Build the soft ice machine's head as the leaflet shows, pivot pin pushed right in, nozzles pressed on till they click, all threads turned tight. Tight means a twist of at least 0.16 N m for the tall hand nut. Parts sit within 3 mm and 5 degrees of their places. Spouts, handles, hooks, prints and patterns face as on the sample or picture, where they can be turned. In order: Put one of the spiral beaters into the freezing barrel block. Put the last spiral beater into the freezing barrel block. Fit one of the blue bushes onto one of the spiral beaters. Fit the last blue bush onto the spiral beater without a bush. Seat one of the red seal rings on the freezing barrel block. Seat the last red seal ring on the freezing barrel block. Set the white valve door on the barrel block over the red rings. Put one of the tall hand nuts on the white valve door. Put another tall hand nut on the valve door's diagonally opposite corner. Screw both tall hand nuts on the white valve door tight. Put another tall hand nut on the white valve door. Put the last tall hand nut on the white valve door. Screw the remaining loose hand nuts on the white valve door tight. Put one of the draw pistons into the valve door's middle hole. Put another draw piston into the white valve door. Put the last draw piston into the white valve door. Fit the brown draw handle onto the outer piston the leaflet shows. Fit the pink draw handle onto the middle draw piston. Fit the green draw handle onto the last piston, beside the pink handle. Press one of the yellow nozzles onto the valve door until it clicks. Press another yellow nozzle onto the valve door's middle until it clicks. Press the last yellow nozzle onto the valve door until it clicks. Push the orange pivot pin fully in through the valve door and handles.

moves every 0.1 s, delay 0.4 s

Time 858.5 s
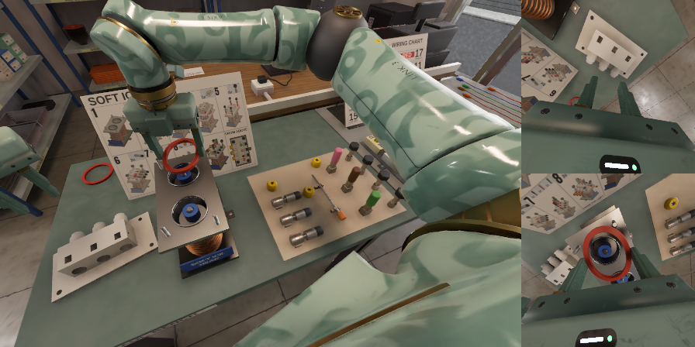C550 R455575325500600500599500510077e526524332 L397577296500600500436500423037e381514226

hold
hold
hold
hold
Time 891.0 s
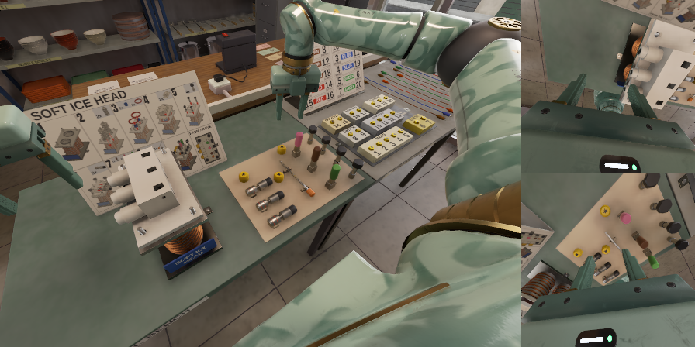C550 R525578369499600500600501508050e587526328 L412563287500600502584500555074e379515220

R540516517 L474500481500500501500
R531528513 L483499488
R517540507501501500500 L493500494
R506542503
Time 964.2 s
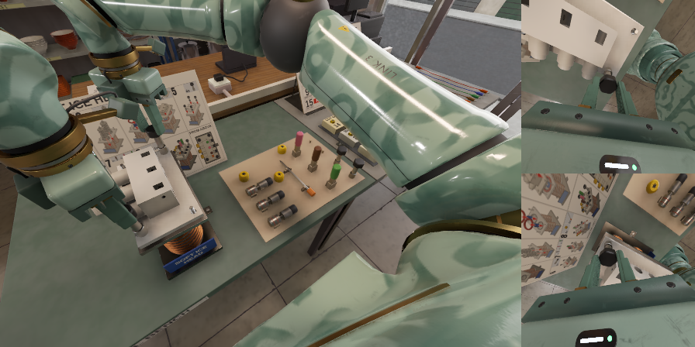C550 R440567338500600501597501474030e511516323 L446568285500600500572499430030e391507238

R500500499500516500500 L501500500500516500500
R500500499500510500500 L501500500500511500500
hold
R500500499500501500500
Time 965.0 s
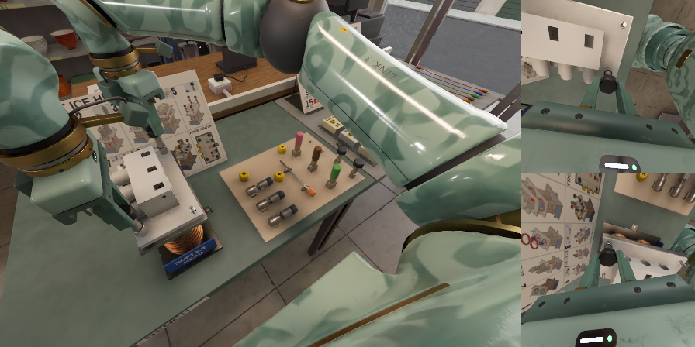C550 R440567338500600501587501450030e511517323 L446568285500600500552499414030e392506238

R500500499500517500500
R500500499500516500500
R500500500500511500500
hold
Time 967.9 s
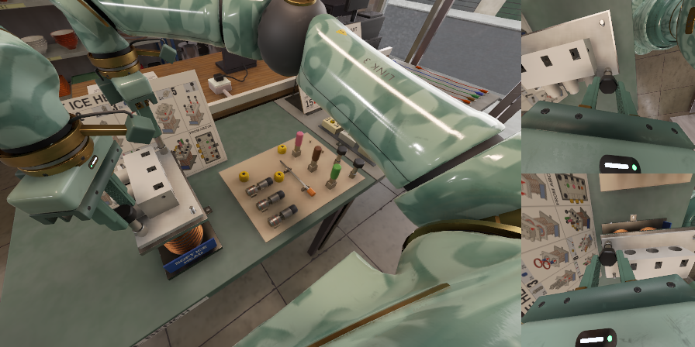C550 R440567338501600500561500421029e510517323 L446568285500600499509499400029e392505237

hold
R501499500500502500511 L501500500500503500511
hold
R500500499
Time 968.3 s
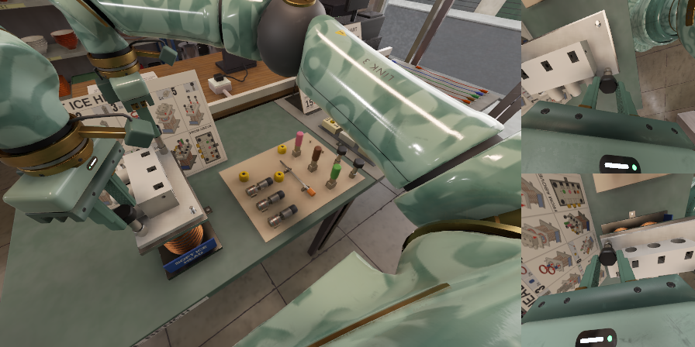C550 R440567338501600500556500417029e510518323 L446568285500600499504499400029e392505238

R500500499 L500499499
R500493499 L500492499
R500480499 L500481499
R512476502500501500500 L492477493
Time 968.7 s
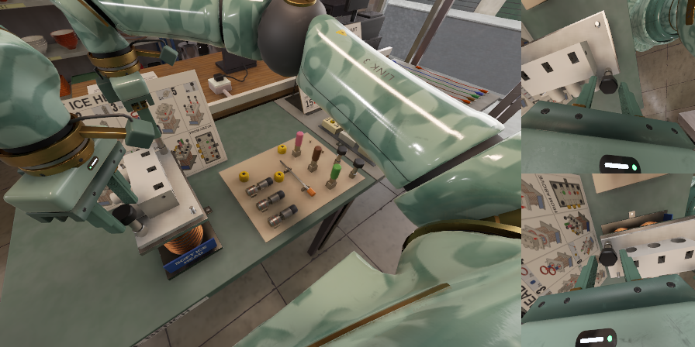C550 R440567338501600500555500416040e510518323 L446568285500600499502499400040e392505238

R532482506500502500500 L476481484
R545489510500503500509 L465486478
R549496510500504500500 L461488476
R549502510500503500500 L460488476
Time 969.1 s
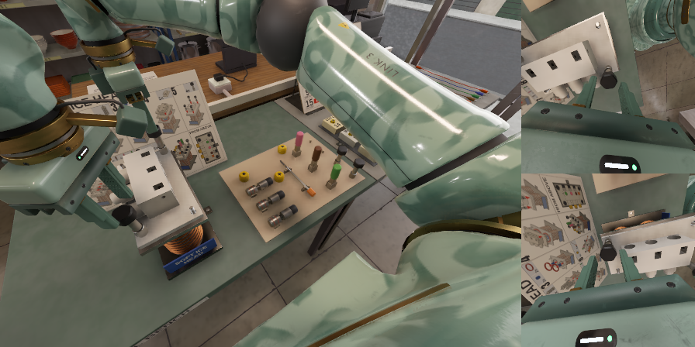C550 R440561338501600500554500416040e510515322 L445563285500600499501499400040e393503237

R548508510500503500500 L461488476
R548514510499503500500 L461487476
R547517509499503499500 L461487476
R546518509500503499500 L460488476
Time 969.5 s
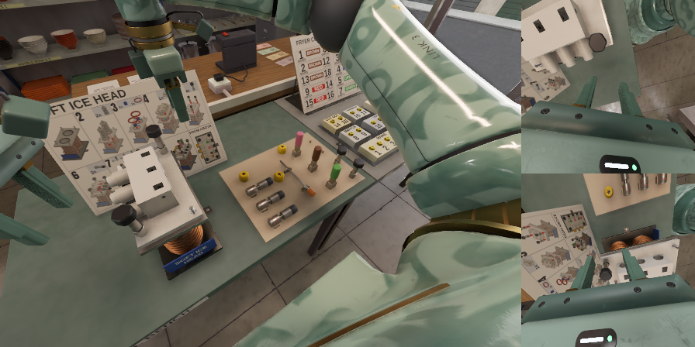C550 R462558343500600501550501413049e533512332 L427556274501600500501500400040e383501217

R545519510500502500500 L460488476
R545519510499502500500 L466489479
R546519509499503499500 L475492485500499501500
R546518510500503499500 L485495491
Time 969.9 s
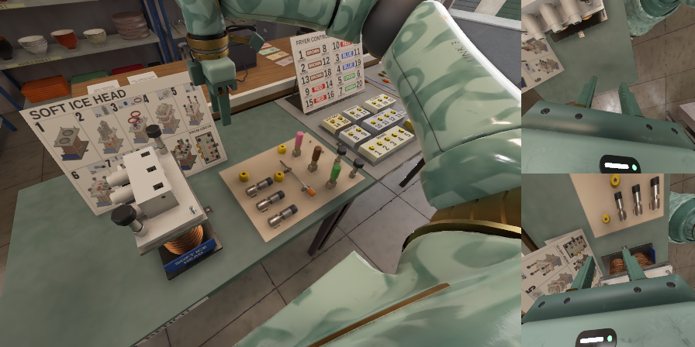C550 R483565347500600501546501411049e554517335 L410551264501600500501500400040e378502199

R546518510500503500500 L494498496
R545518509500503500500
R545518510500503499500
R545519510500503499500
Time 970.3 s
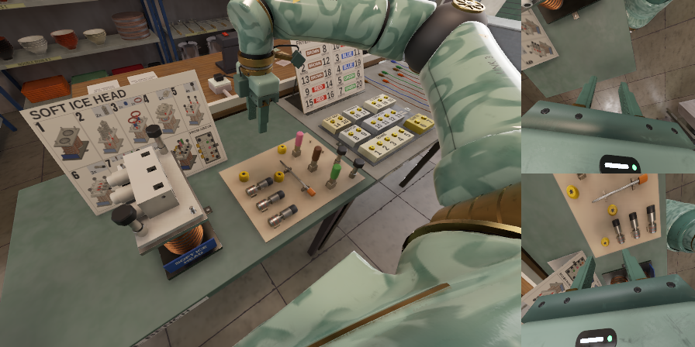C550 R501573351500600500542501409049e568522334 L399547257501600500502500400040e378504190

R544519509500503500500
R545518510500503500500
R545518510500503500500
R545518510500503500500
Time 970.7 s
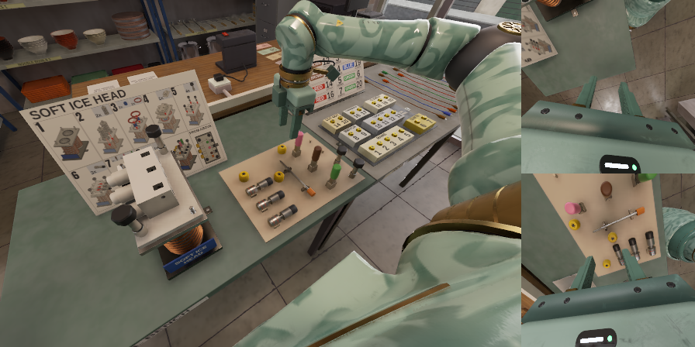C550 R521581356500600501538501408049e585527329 L398547257500600500502500400040e378504189

R545518510500503500500
R544518509500503500500
R544518510500503500500
R539515509
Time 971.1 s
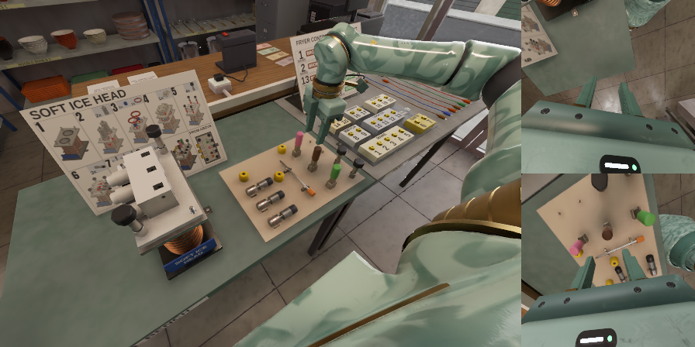C550 R541590360499600500534501406049e599532320 L398547257500600500502500400040e378504189

R529511506501502499500
R517507504
R507502501
hold
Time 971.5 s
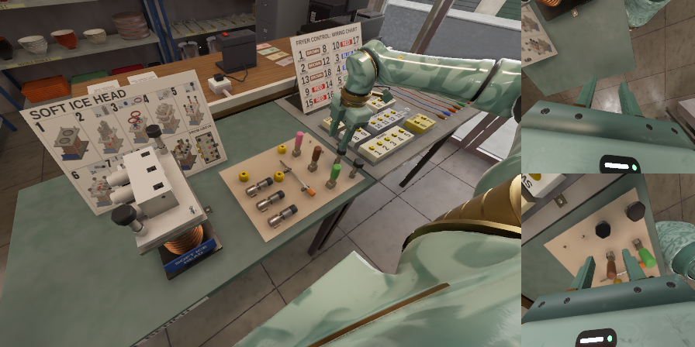C550 R563598365499600500530500405049e610535310 L398547257500600500502500400040e377504189

R500499500
hold
R500505501499500500500
R500513503499499500500
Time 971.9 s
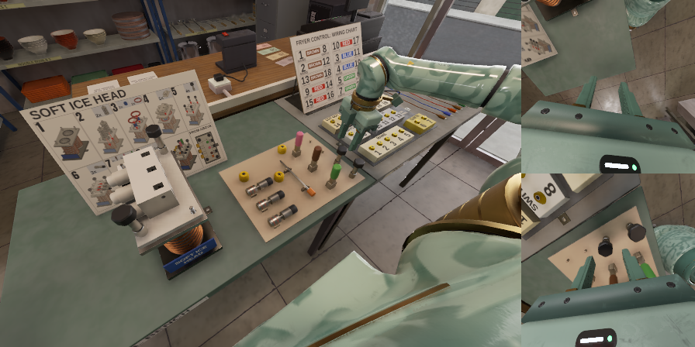C550 R567600365500600501529501404049e611536309 L398547257500600500502500400040e378504189

R499518504499498500500
R500520502
R500518501
R500512500
R500507499
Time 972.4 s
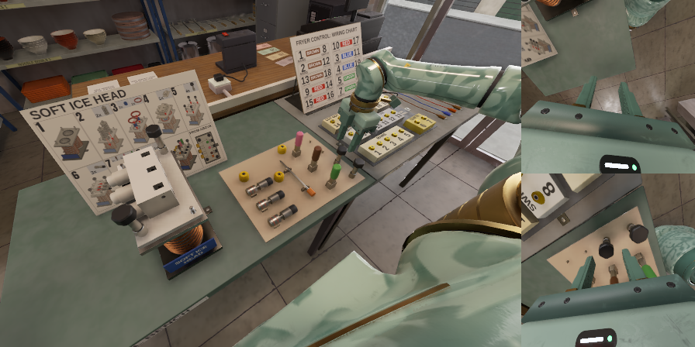C550 R567604366500600499530499404049e610536311 L398547257500600500502500400040e378504189

hold
hold
R500499500500500501460
R500499500500500501460
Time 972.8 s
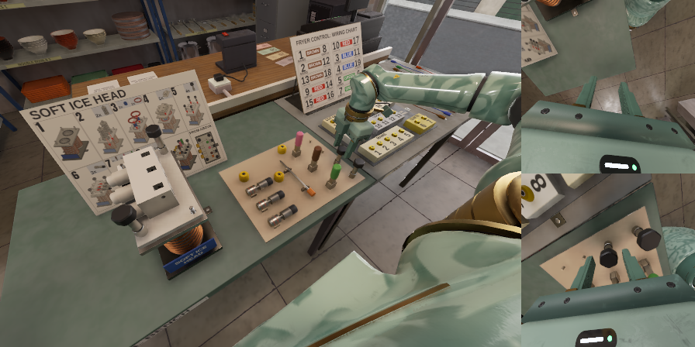C550 R567611367500600499530499405049e609537312 L398547257500600500502500400040e378504189

R500500500500500500460
R500500499500500500490
R500500499500500500490
R500500500500500500490
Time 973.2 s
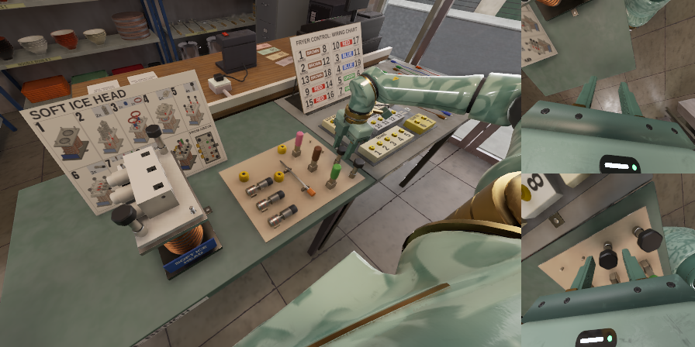C550 R567612367500600499530499405044e609537312 L398547257500600500502500400040e378504189

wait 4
R501488500
R499475498
R489466489
R479462480
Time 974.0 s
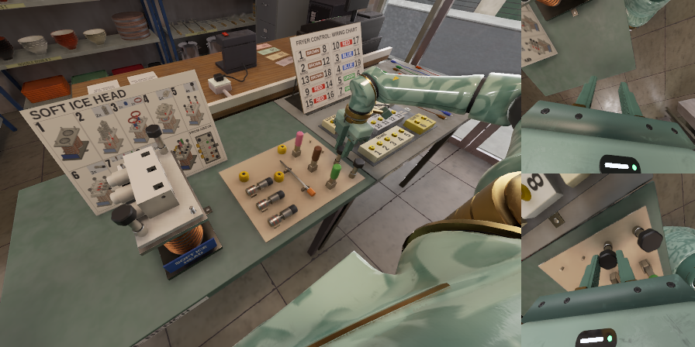C550 R567612367500600499530499405029e609537312 L398547257500600500502500400040e378504189

R475460476
R475460475
R475459475500499500500
R475459475
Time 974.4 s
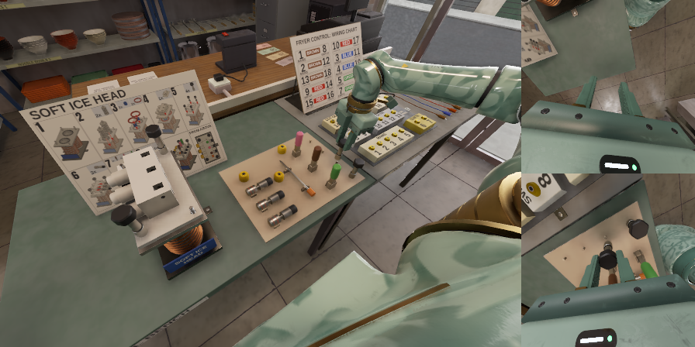C550 R562598363499600500530500405029e611535310 L398547257500600500502500400040e378504189

R475460475
R474460476e488487512 Le500500499
R474460476499500499500
R475460476
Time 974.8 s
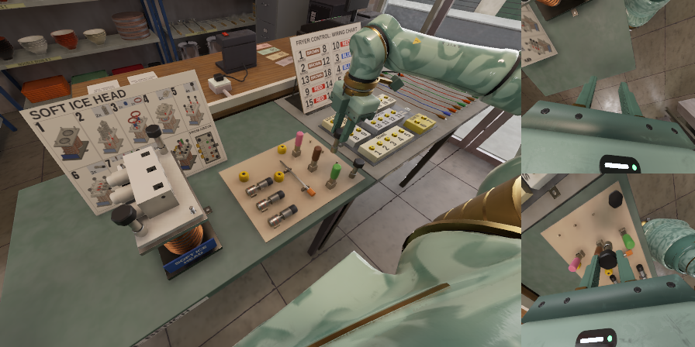C550 R552582353499600500531500405029e610534310 L398547257500600500502500400040e378504189

R473461475500500500500
R470463476
R465469476
R460476477
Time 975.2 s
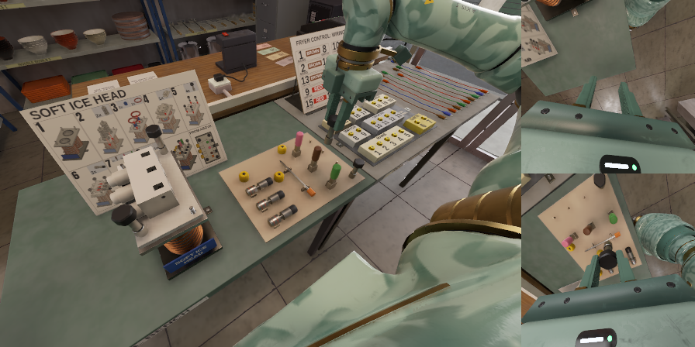C550 R541565343500600500531500405029e606529314 L398547257500600500502500400040e378504189

R455483479
R451490481e455485519
R449496483e451488517
R449499484
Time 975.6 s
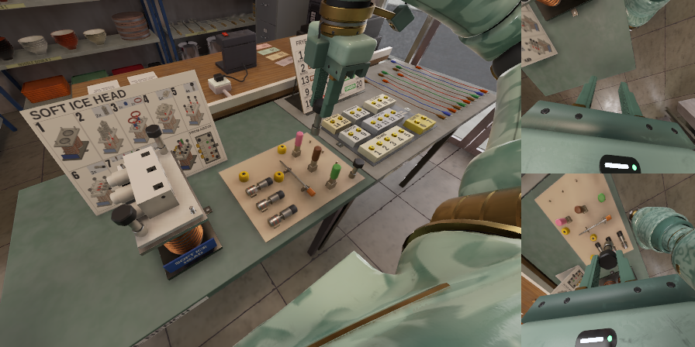C550 R527550333500600500531500405029e595521322 L398547257500600500502500400040e378504189

R449500484
R448501484
R448500484
R449500484
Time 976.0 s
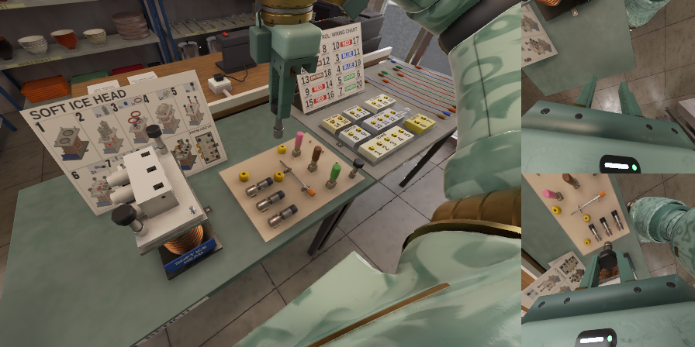C550 R505546325500600500531500405029e576514330 L398547257500600500502500400040e378504189

R448500483
R448501484
R448501484
R448500484501500501500
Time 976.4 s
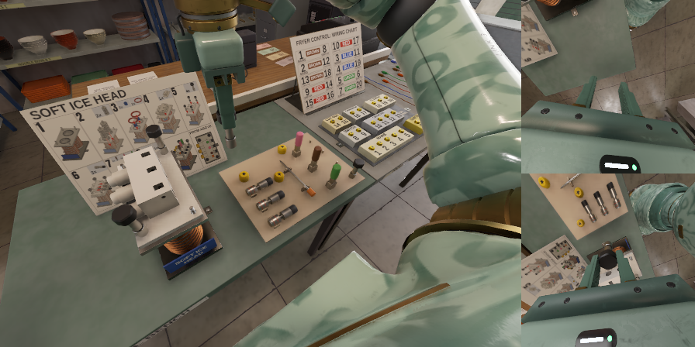C550 R482546318500600500531500405029e552512334 L398547257500600500502500400040e378504189

R448500484
R448501485
R448502487
R449504491
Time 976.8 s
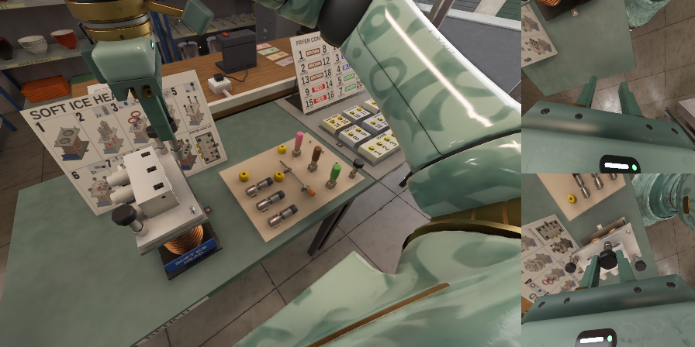C550 R457546310501600500531500405029e524510328 L398547257500600500502500400040e378504189

R452511503
R456518516
R468524530
R480527538
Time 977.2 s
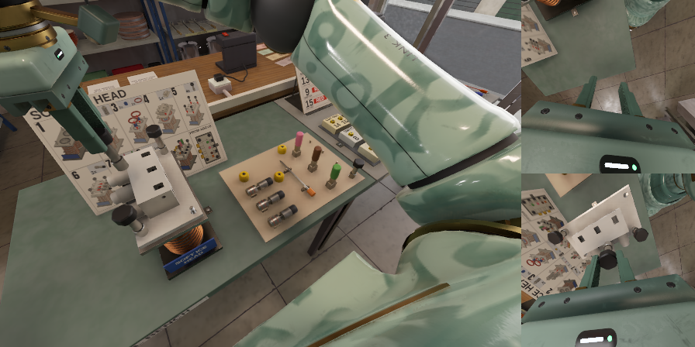C550 R437547305501600500531500405029e508508319 L398547257500600500502500400040e378504189

R489522534
R493515524
R496507512
R499503504
